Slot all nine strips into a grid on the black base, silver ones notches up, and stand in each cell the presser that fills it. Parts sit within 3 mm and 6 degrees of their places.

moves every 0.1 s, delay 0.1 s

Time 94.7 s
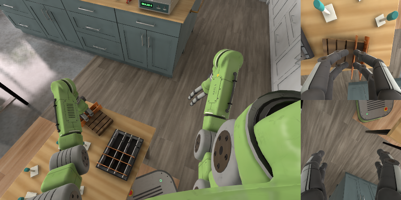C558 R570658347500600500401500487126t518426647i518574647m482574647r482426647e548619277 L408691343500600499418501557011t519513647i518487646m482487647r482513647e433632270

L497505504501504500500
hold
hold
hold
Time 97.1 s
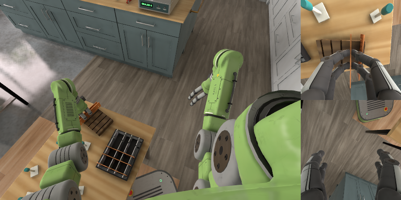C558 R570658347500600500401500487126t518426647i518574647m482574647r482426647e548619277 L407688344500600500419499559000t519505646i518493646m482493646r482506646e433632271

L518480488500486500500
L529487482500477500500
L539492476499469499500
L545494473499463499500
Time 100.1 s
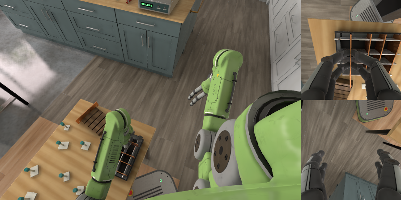C558 R569658347500600500401500487126t518426647i518574647m482574647r482426647e548619278 L470693306500600500463500407000t519505646i518493646m482493646r482506646e450649234

L499509499
L499507499
L500507499
L500506499
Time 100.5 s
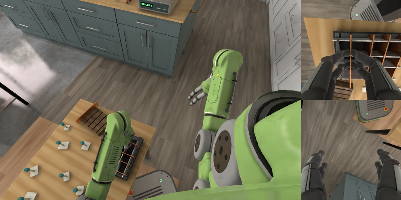C558 R569658347500600500401500487126t518426647i518574647m482574647r482426647e548619278 L469696306500600500463500407000t519505646i518493646m482493646r482506646e450649233

L500506499t499476485i500535475m500535477
hold
hold
hold
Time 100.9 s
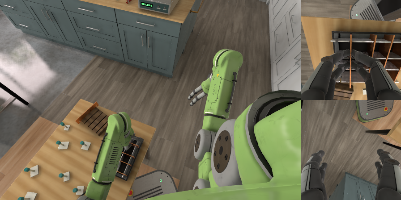C558 R569658347500600500401500487126t518426647i518574647m482574647r482426647e548619278 L469698306500600500463500407000t518505646i518493646m482493646r482506646e449649233

hold
L499504499
L499509499t500481489i500528483m500527484r500472482
L499508499t500493497i500510495m500510496r500490495
L500503499500500500500t500501500i500499500m500499500r500501500
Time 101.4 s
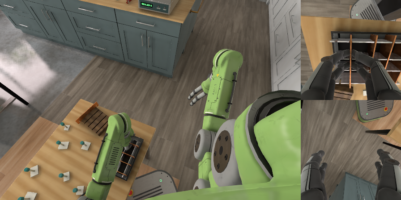C558 R569658348500600500401500487126t518426647i518574647m482574647r482426647e548619278 L469700306500600500463500407000t519506646i518493646m482493646r482506646e449649232

Lt500501500i500499500r500501500
Lt500502500i500499500m500499500r500501500
Lt500502500i500499500m500499500r500502500
Lt500504500i500497500m500497500r500503500
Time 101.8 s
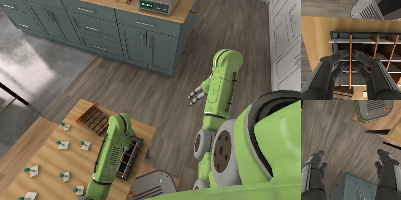C558 R569658348500600500401500487126t518426647i518574647m482574647r482426647e548619278 L469701306500600500463500407002t519508647i518490646m482491647r482508647e449649232

Lm500497499r500504499
Lm500498500r500503500
L499496499
L499490499t500501500i500499500m500499500
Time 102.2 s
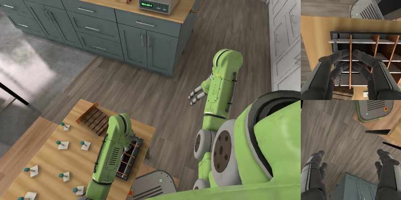C558 R569658347500600500401500487126t518426647i518574647m482574647r482426647e548619278 L469701306500600500463500407008t519512647i518488646m482488646r482512646e449649232

L500482499m500499500r500501500
L500474499500501500500t500501500
L492475504500506500500
L482481511500513500500
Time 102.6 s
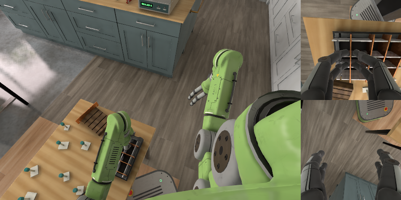C558 R569658347500600500401500487126t518426647i518574647m482574647r482426647e548619278 L469693306500600500462500408010t519513647i518487646m482487646r482513646e450648234

L470488518500522500500
L461492524500529500500
L454494529500534501500
L451495531500537501500
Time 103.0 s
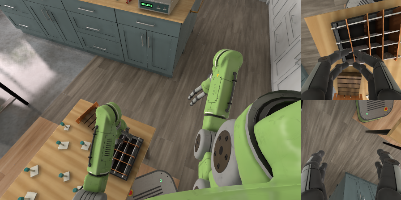C558 R569658348500600500401500487126t518426647i518574647m482574647r482426647e548619278 L454688316500600500429500429010t519513647i518487646m482487646r482513646e449646242

L449496532500539501500
L448498532501540501500
L448498533501540501500
L449499532501539501500
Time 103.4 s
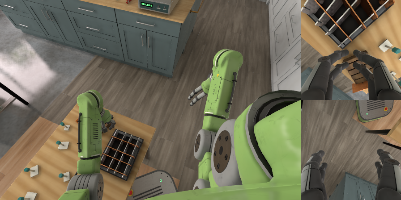C558 R569658347500600500401500487126t518426647i518574647m482574647r482426647e548619277 L436687328500600500405500470010t519513647i518487646m482487646r482513646e444642255

L451500531501537501500
L454502528501535501500
L459502525501531501500
L463502523501528501500
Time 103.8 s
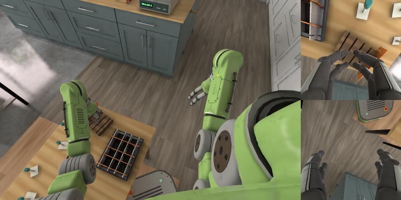C558 R570658347500600500401500487126t518426647i518574647m482574647r482426647e548619277 L417688340500600500402500520010t519513647i518487646m482487646r482513646e436636268

L469503519501524500500
L474504516501520500500
L479505513501516501500
L484505511501513501500
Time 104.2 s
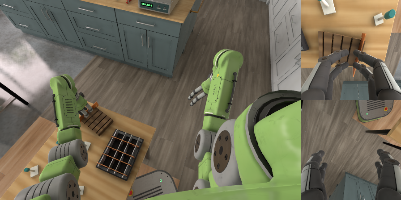C558 R570658347500600500401500487126t518426647i518574647m482574647r482426647e548619277 L405689348501600500414501550010t519513647i518487646m482487646r482513646e430630276

L490505507501509501500
L494505503501505501500
L498503501
hold
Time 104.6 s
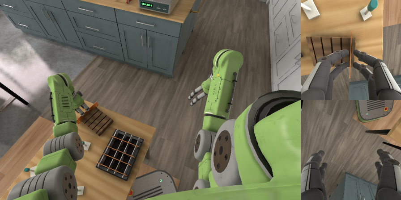C558 R570658347500600500401500487126t518426647i518574647m482574647r482426647e548619277 L401692351500600500420500560010t519513647i518487646m482487646r482513646e429628279

L500499499500500500500
hold
hold
L501504498
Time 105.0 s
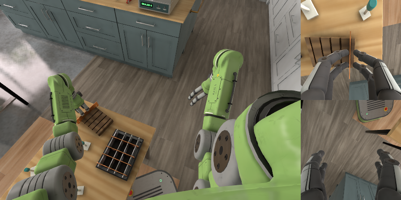C558 R570658347500600500401500487126t518426647i518574647m482574647r482426647e548619277 L401692351500600500420500560010t519513647i518487646m482487646r482513646e428628279

L502508497
L502511497
L501511498
L500510499
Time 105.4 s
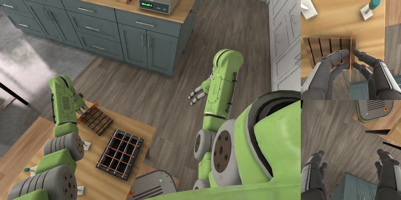C558 R570658347500600500401500487126t518426647i518574647m482574647r482426647e548619277 L401695351500600500420500560010t519513647i518487646m482487646r482513646e429628279

L500508499t500497500i500503500m500502500r500498500
L500504500t500495500i500505500m500505500r500496500
L500502499t500495500r500496500
Lt500495500i500505500m500505500r500495500
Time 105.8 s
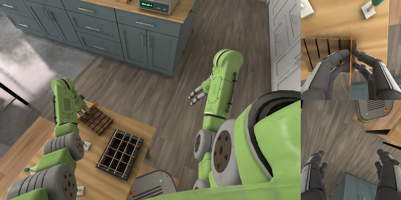C558 R570658347500600500401500487126t518426647i518574647m482574647r482426647e548619277 L401698351500600500420500560003t519509647i518490647m482490647r482511646e429628279

L500500498t500497500i500505500m500505500r500495500
Lt500500499i500500499m500500499r500495500
Lt500493497i500509496m500509496r500493497
Lt500483491i500523487m500523487r500479488
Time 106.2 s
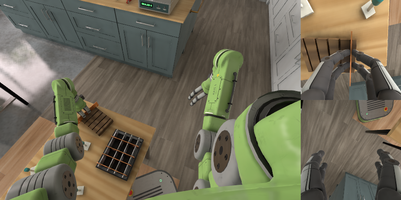C558 R570658347500600500401500487126t518426647i518574647m482574647r482426647e548619277 L401698351500600500420500560000t519508647i518492647m482492647r482507647e429628279

L500494499t500475486i500534478m500534478r500468478
L500486499t500474484i500536475m500536475r500466476
L500474499m500535476
L501467498500501500500t500476485r500467477
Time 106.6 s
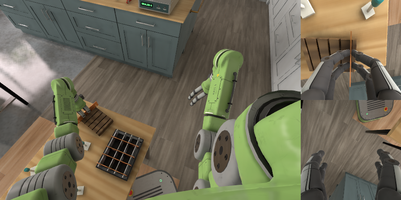C558 R570658347500600500401500487126t518426647i518574647m482574647r482426647e548619277 L401695350500600500420500560000t519505646i518493646m482493646r482506646e429628278

L507468495500505500500
L516474491500509500500
L530483484500517499500
L541489478499524500500
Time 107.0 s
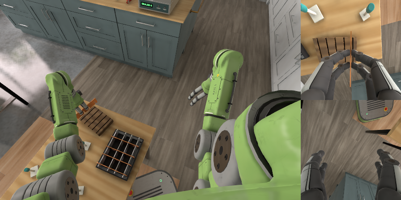C558 R570658347500600500401500487126t518426647i518574647m482574647r482426647e548619277 L407683347500600501428499569000t519505646i518493646m482493646r482506646e432631274

L550493473499530500500
L555495470499532500500
L558497469499534499500
L558499469499534499500
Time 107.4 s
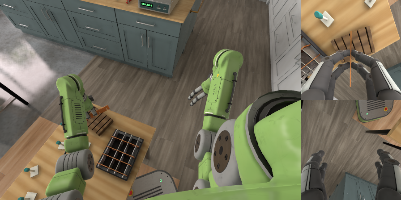C558 R570658347500600500401500487126t518426647i518574647m482574647r482426647e548619277 L425681337499600501458499591000t519505646i518493646m482493646r482506646e442636261

L556501470499533499500
L553502471499531500500
L548503474499529500500
L543503476499526499500
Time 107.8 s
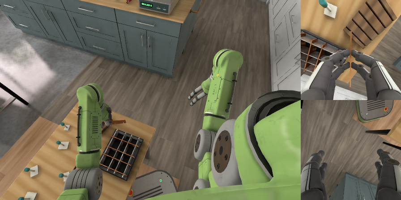C558 R569658347500600500401500487126t518426647i518574647m482574647r482426647e548619277 L447681326499600501502499600000t519505646i518493646m482493646r482506646e449639250

L536504480499522499500
L530505483500518499500
L522508487500513499500
L515511491500509499500
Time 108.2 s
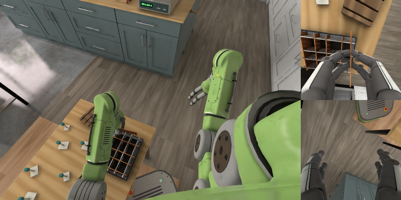C558 R569658347500600500401500487126t518426647i518574647m482574647r482426647e548619278 L462684318499600501533500595000t519505646i518493646m482493646r482506646e451640244

L508510495
L503508498
L500504499
hold
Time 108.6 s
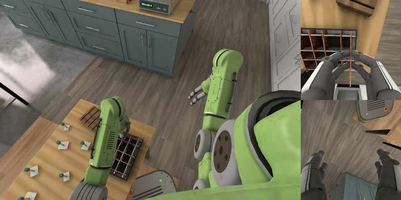C558 R569658347500600500401500487126t518426647i518574647m482574647r482426647e548619278 L464687317500600500536500593000t519505646i518493646m482493646r482506646e451641242

hold
hold
L499501499499501500500
L499503499499502500500
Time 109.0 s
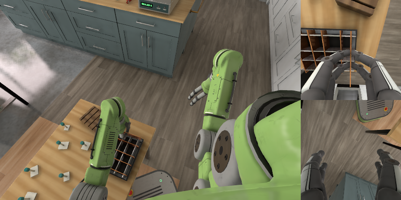C558 R569658347500600500401500487126t518426647i518574647m482574647r482426647e548619278 L464688317500600500536500593000t519505646i518493646m482493646r482506646e451641243

L499506499
L500510498
L500511499
L500511499
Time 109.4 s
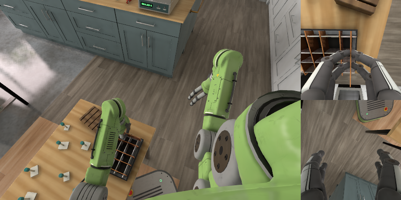C558 R569658347500600500401500487126t518426647i518574647m482574647r482426647e548619278 L464692317500600499538501593000t519505646i518493646m482493646r482506646e451642242

L500510499500500500500
L499509498
L499507499
L499507499
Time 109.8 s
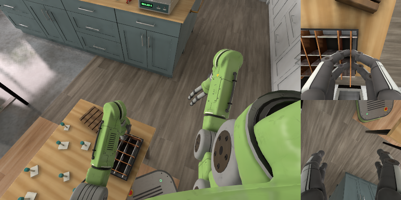C558 R569658347500600500401500487126t518426647i518574647m482574647r482426647e548619277 L464696317500600499538501593000t519505646i518493646m482494646r482506646e451643242

L500506499
L500505499
L500503499
hold
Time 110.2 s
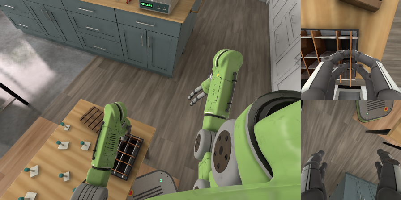C558 R569658347500600500401500487126t518426647i518574647m482574647r482426647e548619278 L464698317500600499538501593000t519505646i518493646m482493646r482506646e451644242

hold
hold
L500504499
L500509499t500482490i500528483m500527484r500473483
L500508499t500494497i500510496m500510496r500490496
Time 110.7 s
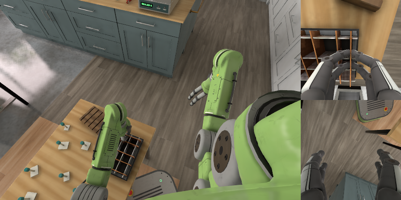C558 R569658347500600500401500487126t518426647i518574647m482574647r482426647e548619278 L464700317500600499538501593000t519505646i518493646m482493646r482506646e451644242

Lt500501500i500499500m500499500r500501500
L499501498t500501500i500499500m500499500r500501500
Lt500501500i500499500m500499500r500501500
Lt500502500i500498500m500498500r500502500
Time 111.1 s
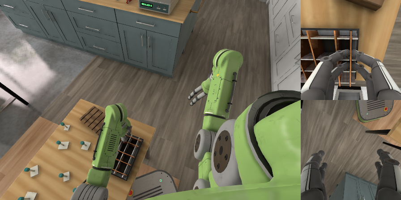C558 R569658348500600500401500487126t518426647i518574647m482574647r482426647e548619278 L464700317500600499538501593001t519508646i518491647m482491647r482508646e451644242

Lt500503499i500497499m500497499r500503499
Lt500503499
Li500498500m500498500
Lr500501500
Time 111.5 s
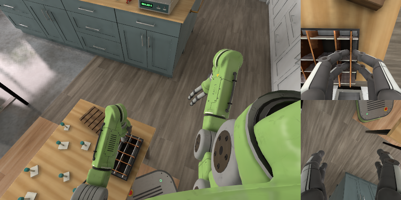C558 R569658347500600500401500487126t518426647i518574647m482574647r482426647e548619277 L464701317500600499538501593007t519511645i518489646m482489646r482511645e451644242

L500495499m500498501
L499489499t500503501i500496501m500496501r500503501
L499477499t500508501i500491501m500491501r500509501
L497467498t500508501i500492500m500492500
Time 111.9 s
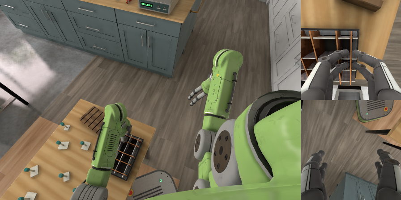C558 R569658347500600500401500487126t518426647i518574647m482574647r482426647e548619277 L464694317500600499538501593018t519516646i518483647m482483647r482516646e451643242

L482469494i500495500
L462478488
L445488484t500501500
L438494482r500501500
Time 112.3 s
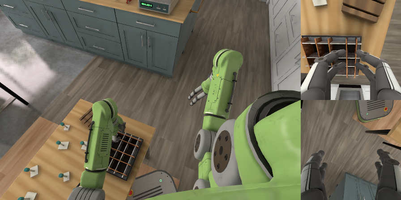C558 R569658347500600500401500487126t518426647i518574647m482574647r482426647e548619278 L448686312500600500538500593024t519520647i518480647m482480646r482520647e448641238

L437498481500500500500
L440500482
L447502484
L455504486500499501500
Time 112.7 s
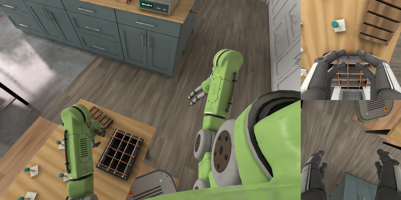C558 R570658348500600500401500487126t518426647i518574647m482574647r482426647e548619278 L428686307501600500538500593024t519520647i518480647m482480646r482521647e446640234

L463506489
L471507491
L481507494
L490506496
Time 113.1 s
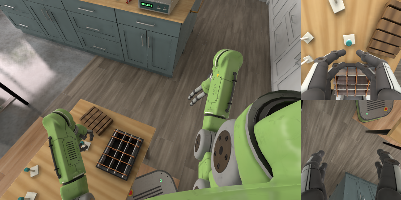C558 R570658348500600500401500487126t518426647i518574647m482574647r482426647e548619278 L415689303501600500537500593024t519520647i518480647m482480646r482521647e445641234

L496504498
hold
L500500499
hold
hold
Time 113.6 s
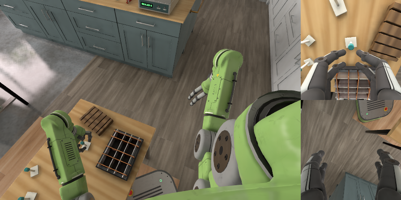C558 R569658347500600500401500487126t518426647i518574647m482574647r482426647e548619278 L414690303500600500537500593024t519520647i518480647m482480646r482521647e445641234

L498500500
L497501500500499500500
L496504501500498500500
L496506501501498501500
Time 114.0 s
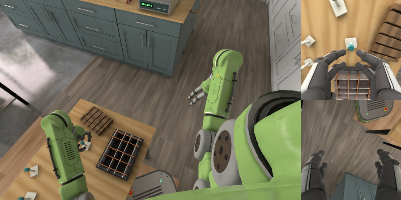C558 R570658348500600500401500487126t518426647i518574647m482574647r482426647e548619278 L413691304500600500535500594024t519520647i518480647m482480646r482521647e445641235

L496509501
L499511499500499500500
L500511499
L500509499t500498500i500502500m500501500r500498500
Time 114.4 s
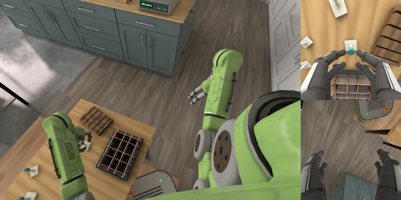C558 R570658347500600500401500487126t518426647i518574647m482574647r482426647e548619278 L413695304500600500534500594024t519520647i518480647m482480646r482521647e445642235

L500505499t500495500i500505500m500504500r500495500
L500503499t500495500
L500501499t500495500i500505500m500504500r500495500
Lt500495500i500505500m500504500r500495500
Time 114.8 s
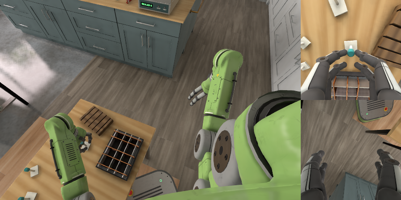C558 R570658347500600500401500487126t518426647i518574647m482574647r482426647e548619278 L413697304500600500534500594016t519515647i518484647m482483646r482516647e445643234

Lt500500499i500500499m500504500
Lt500498499i500502499m500502500r500499500
Lt500490496i500513495m500510496r500490495
L500495499t500482493i500525489m500521490r500478489
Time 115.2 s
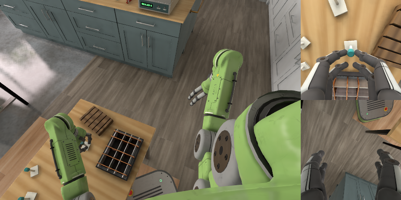C558 R570658347500600500401500487126t518426647i518574647m482574647r482426647e548619278 L413697304500600500534500594014t519514646i518484647m482488646r482511646e445643234

L500489499t500476488i500535481m500529483r500470482
L500478499t500478489i500532483m500521488r500479488
L500468499t500480490i500530485m500519490r500482490
L505462496t500481491i500528486m500517491r500484491
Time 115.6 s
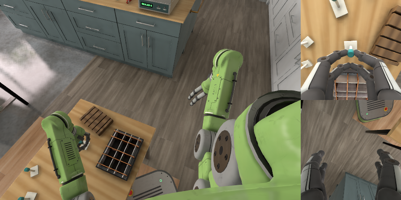C558 R570658347500600500401500487126t518426647i518574647m482574647r482426647e548619278 L413689304500600500534500594011t519513646i518486646m482494643r482504643e445641235

L513461492500501500500t500482492i500526487m500515492r500485492
L528468484500502500500t500483492i500525488r500486493
L542476477500503500500m500514493r500487493
L551485471499504499500t500484493i500524489m500513494
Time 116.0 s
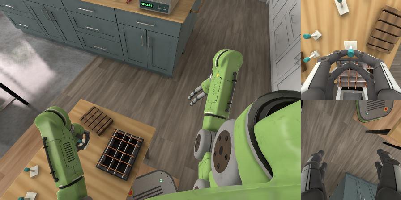C558 R570658347500600500401500487126t518426647i518574647m482574647r482426647e548619278 L425675297499600501537499593011t519513646i518486646m482494643r482504643e448637228

Re500501500 L554490470499504499500r500487494e509487460
L555494470499504499500
L554497470499503499500i500523490m500512494r500488494
L551500471499503499500t500485493i500522490r500489494
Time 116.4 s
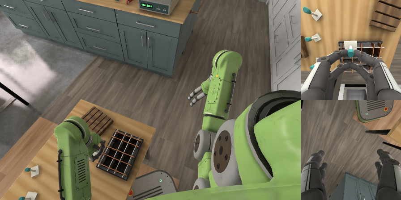C558 R569659348500600500401500487126t518426647i518574647m482574647r482426647e548621278 L447674285499600501541500591012t519513646i518486646m482493643r482504643e449634213

L547501473500503499500t500485494i500521491m500511495
L542502476500503499500t500486494r500490495
L536504478499503499500
L529505483i500520491m500510495
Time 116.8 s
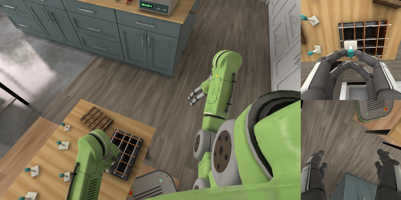C558 R569659348500600500401500487126t518426647i518574647m482574647r482426647e548621278 L461674277499600501545500589012t519513647i518486646m482493644r482504643e442635206

L523507487r500491495
L514507492500501499500i500520492r500491496
L506507496t500488495i500518493m500507497r500493497
L501505499t500489496i500516494m500506498r500495498
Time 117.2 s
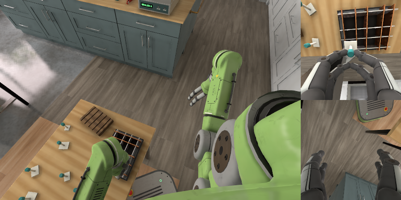C558 R569659348500600500401500487126t518426647i518574647m482574647r482426647e548621278 L468677273499600501546500589012t519513647i518485647m482493644r482505643e438636206

Lt500493498i500510497m500500499r500499500
Lt500494498m500499500r500501500
Li500509497r500501500
Lr500501500
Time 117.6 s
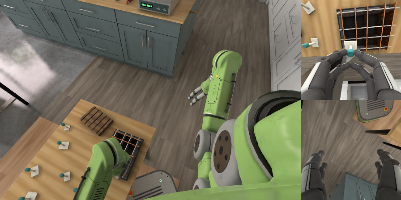C558 R569659348500600500401500487126t518426647i518574647m482574647r482426647e548621278 L468678273500600500546500589013t519514647i518485647m482491644r482506644e438637205

L500501499500498499500
L500503500500497499500t500494498
L500507501500497500500
L500510500
L500511499
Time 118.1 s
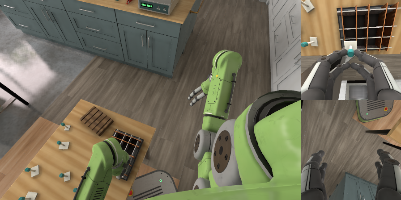C558 R569659348500600500401500487126t518426647i518574647m482574647r482426647e548621278 L468680274500600500543500590013t519514647i518485647m482492644r482507644e439638205

L500510499
L500508499
L500507499
L500506499
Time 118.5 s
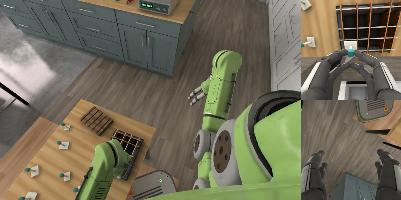C558 R569659348500600500401500487126t518426647i518574647m482574647r482426647e548621278 L468684274500600500543500590013t519514647i518485647m482492644r482507644e438639205

L500505499
L500503499
hold
L500500500
